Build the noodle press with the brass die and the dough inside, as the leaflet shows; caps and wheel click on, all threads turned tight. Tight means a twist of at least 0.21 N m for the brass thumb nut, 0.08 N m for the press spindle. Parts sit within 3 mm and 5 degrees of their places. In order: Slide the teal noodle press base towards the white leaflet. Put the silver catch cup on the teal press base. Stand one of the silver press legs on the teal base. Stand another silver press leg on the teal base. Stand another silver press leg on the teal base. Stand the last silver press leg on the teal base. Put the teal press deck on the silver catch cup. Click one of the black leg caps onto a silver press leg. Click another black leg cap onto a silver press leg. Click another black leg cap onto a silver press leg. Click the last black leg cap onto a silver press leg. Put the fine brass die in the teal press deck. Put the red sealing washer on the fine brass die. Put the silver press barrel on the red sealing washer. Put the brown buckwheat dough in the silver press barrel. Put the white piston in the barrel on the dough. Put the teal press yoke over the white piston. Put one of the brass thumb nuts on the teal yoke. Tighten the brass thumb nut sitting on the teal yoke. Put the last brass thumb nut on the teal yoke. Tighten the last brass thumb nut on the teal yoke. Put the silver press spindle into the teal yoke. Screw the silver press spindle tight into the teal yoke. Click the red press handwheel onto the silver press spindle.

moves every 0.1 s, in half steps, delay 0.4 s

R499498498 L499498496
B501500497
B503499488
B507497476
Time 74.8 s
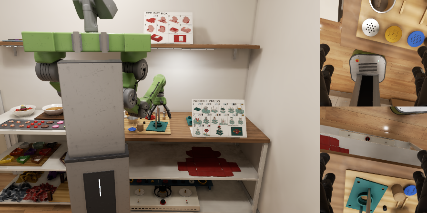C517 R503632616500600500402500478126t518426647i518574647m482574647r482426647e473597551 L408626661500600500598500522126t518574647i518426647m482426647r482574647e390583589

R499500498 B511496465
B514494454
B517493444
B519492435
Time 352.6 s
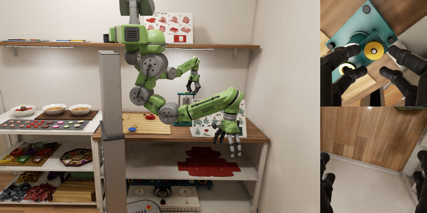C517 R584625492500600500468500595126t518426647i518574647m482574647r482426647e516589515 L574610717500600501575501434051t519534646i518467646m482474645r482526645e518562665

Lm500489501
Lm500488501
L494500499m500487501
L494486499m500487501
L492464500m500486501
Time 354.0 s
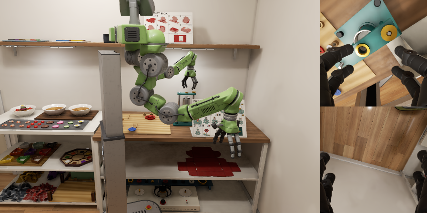C517 R584625492500600500468500595126t518426647i518574647m482574647r482426647e516589515 L564601717500600501582501442060t518539647i518462647m482460647r482538647e512561664

L398532500498468502500
L402546501498470502500
L400556501498470500500
L396560502498468500500
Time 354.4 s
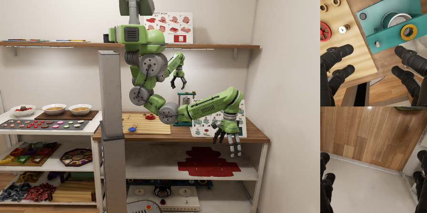C517 R584625492500600500468500595126t518426647i518574647m482574647r482426647e516589515 L537602717501600501595499468060t518539647i518462647m482461647r482538647e493568657

L396560500500468502500
L398558500500468502500
L398558500500468500500
L398560500500468500500
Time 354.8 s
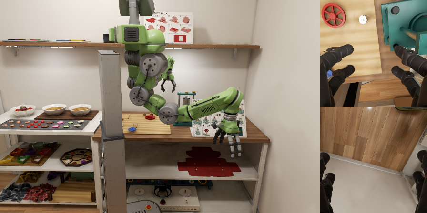C517 R584625492500600500468500595126t518426647i518574647m482574647r482426647e516589515 L516612717501600500600499490060t518539647i518462647m482461647r482538647e482578652

L398560500498468502500
L398558500498470502500
L398558500500470500500
L398560500500468500500
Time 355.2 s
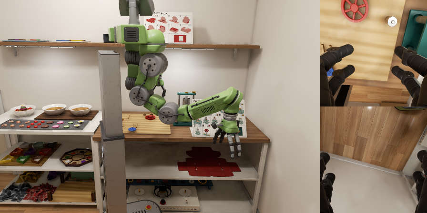C517 R584625492500600500468500595126t518426647i518574647m482574647r482426647e516589515 L497623718501600501599499511060t518539647i518462647m482461647r482538647e475586648

L396558500500468502500
L398558502500468502500
L398558502500468502500
L398558500502468502500
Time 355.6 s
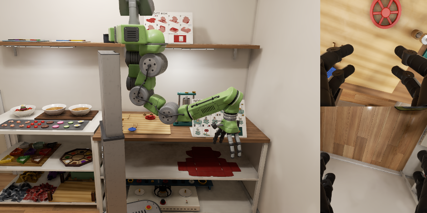C517 R584625492500600500468500595126t518426647i518574647m482574647r482426647e516589515 L476635718501600500594499533060t518539647i518462647m482461647r482538647e467594645

L398558500502470502500
L398558500500470502500
L398558500500468502500
L408552500500472502500
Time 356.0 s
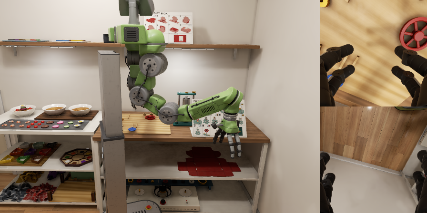C517 R584625492500600500468500595126t518426647i518574647m482574647r482426647e516589515 L452650718501600499582500557060t518539647i518462647m482461647r482538647e460601643

L426542500502478502500
L451526500502486502500
hold
L496500499500498500500
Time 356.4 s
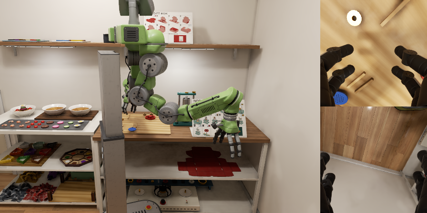C517 R584625492500600500468500595126t518426647i518574647m482574647r482426647e516589515 L431662718501600499568500574060t518539647i518462647m482461647r482538647e453603646

hold
hold
L500518500500500502500t500494500i500506500m500506500r500494500
L500538502t500489500i500511500m500511500r500489500
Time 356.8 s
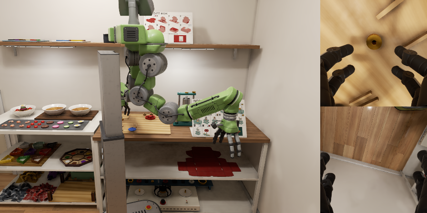C517 R584625492500600500468500595126t518426647i518574647m482574647r482426647e516589515 L422667719500600500561500579060t518539647i518462647m482461647r482538647e451602647

L500548500t500488500i500512500m500512500r500488500
L500542500t500488500i500512500m500513500r500488500
L500526498t500488500i500512500m500513500r500488500
Lt500488500i500512500m500513499r500488500
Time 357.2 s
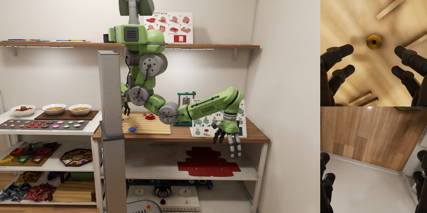C517 R584625492500600500468500595126t518426647i518574647m482574647r482426647e516589515 L423668719500600500561500580059t518538647i518463647m482462647r482538647e451603648

Lt500495499i500507498m500508498r500493498
Lt500491496i500515494m500514494r500487495
L500500498t500485493i500523490m500519491r500481491
L500496498t500483492i500524489m500519491r500481491
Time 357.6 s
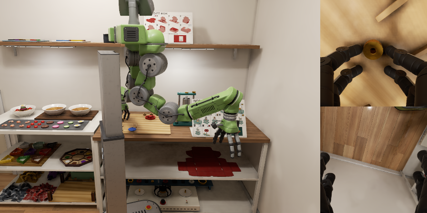C517 R584625492500600500468500595126t518426647i518574647m482574647r482426647e516589515 L423677719500600500561500579026t518521647i518478647m482478647r482522647e451603648

L500476498t500482493i500525490m500514494r500486494
L504454499500498500500m500511496
L520448500500490500500
L541450499500482500500i500526489
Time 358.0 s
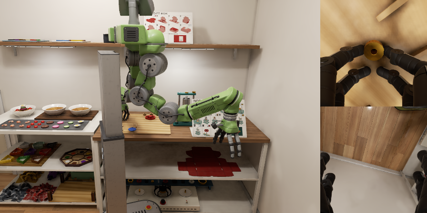C517 R584625492500600500468500595126t518426647i518574647m482574647r482426647e516589515 L423677719500600500561500579021t518519646i518481646m482494641r482507642e451604648

L566450500500474500500
L582448503500466500500
L591448503500462500500
L593446502500462498500
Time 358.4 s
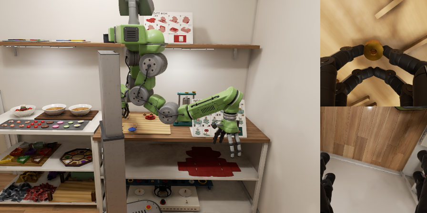C517 R584625492500600500468500595126t518426647i518574647m482574647r482426647e516589515 L426669719500600500557500582021t518518646i518481646m482495642r482506642e453603646

L593446502500462498500
L590446501500462498500
L591444503500462498500
L590446501500462498500
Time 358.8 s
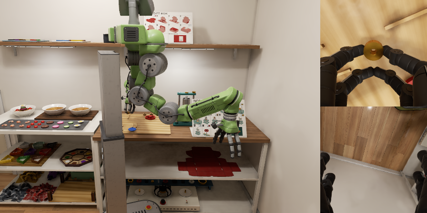C517 R584625492500600500468500595126t518426647i518574647m482574647r482426647e516589515 L443658720499600501535500594021t518518646i518481646m482495642r482506642e459603644

L591446503500462498500
L589446503500462498500
L591444503500462498500
L590446501498462498500
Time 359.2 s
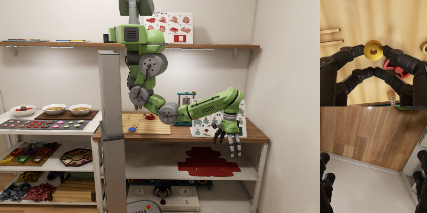C517 R584625492500600500468500595126t518426647i518574647m482574647r482426647e516589515 L460648720499600501512499599021t518518646i518481646m482495642r482506642e463602645

L590446501500462498500
L589444503500462498500
L588444501500462498500
L588444501500464498500
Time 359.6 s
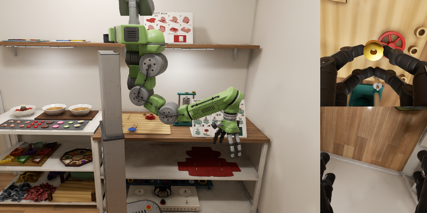C517 R584625492500600500468500595126t518426647i518574647m482574647r482426647e516589515 L479637721500600501484499599021t518518646i518481646m482495642r482506642e469598648

L590446501500464500500
L591444503500462500500
L590444501500462498500
L590444501500462498500
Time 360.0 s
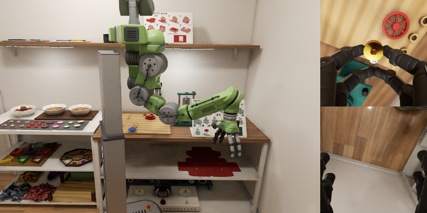C517 R584625492500600500468500595126t518426647i518574647m482574647r482426647e516589515 L501625722500600500454500589021t518518646i518481646m482495642r482506642e478589654

L588444501502462498500
L588446501502462498500
L588454499500462498500
L584464500500464498500
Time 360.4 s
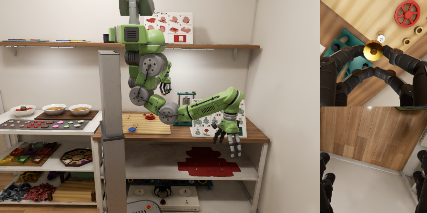C517 R584625492500600500468500595126t518426647i518574647m482574647r482426647e516589515 L520613722500600500432500573021t518518646i518481646m482495642r482506642e488577659

L567482500500472498500
L547498500502480500500
L522502499502488500500
hold
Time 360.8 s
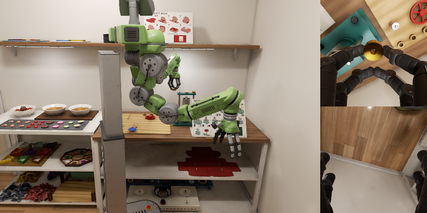C517 R584625492500600500468500595126t518426647i518574647m482574647r482426647e516589515 L539604723500600500414500552021t518518646i518481646m482495642r482506642e499568665

hold
hold
hold
L498502498
